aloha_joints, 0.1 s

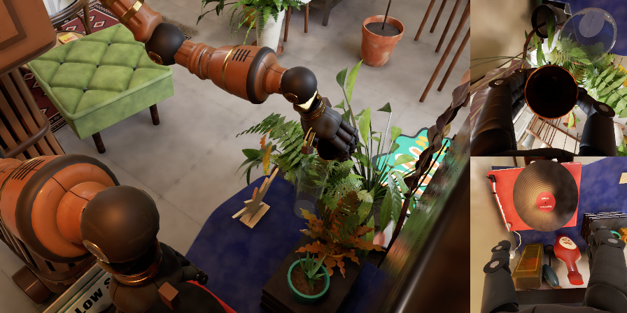R joints 51 -15 62 -10 -114 -83, 681 -99 379, 0 0 -100, 0 100 0, 126, tips 0 -75 145, 23 74 147, 0 74 147, -23 74 147. L joints 29 18 67 -1 -73 2, 691 472 224, 38 32 -87, -91 -5 -41, 55, tips 0 39 145, 23 -23 147, 0 -34 146, -23 -32 146. Torso joints 638. Camera 899 -189 956, -40 51 -76, 79 62 0
[0.510, 0.315, 1.174, -0.009, -1.271, 0.027, 0.44, 0.000, 0.039, 0.145, 0.023, -0.023, 0.147, 0.000, -0.034, 0.146, -0.023, -0.032, 0.146, 0.893, -0.255, 1.087, -0.174, -1.990, -1.441, 1.00, 0.000, -0.075, 0.145, 0.023, 0.074, 0.147, 0.000, 0.074, 0.147, -0.023, 0.074, 0.147, 0.638]

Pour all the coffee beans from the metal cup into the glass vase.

[0.462, 0.257, 1.199, -0.211, -1.195, 0.071, 0.32, 0.000, 0.030, 0.143, 0.023, -0.019, 0.145, 0.000, -0.028, 0.145, -0.023, -0.027, 0.145, 0.892, -0.255, 1.088, -0.174, -1.990, -1.441, 1.00, 0.000, -0.075, 0.145, 0.023, 0.074, 0.147, 0.000, 0.074, 0.147, -0.023, 0.074, 0.147, 0.638]
